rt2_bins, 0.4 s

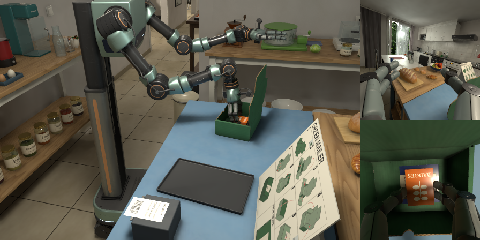R 600 -227 58, 23 -8 -97, -34 -94 0, 51, tips 0 -34 145, 12 34 147, -12 34 146. L 788 75 347, 68 -72 10, -73 -68 9, 85, tips 0 52 146, 12 -50 147, -12 -51 147. Base. Camera 475 -1480 734, -10 87 -48, 100 10 -3

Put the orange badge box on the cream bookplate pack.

0 128 128 124 128 128 128 154 128 120 129 128 135 129 128 134 129 128 128 128 128 128 128 81 128 128 128 128 128 128 128 128 128 128 128 128
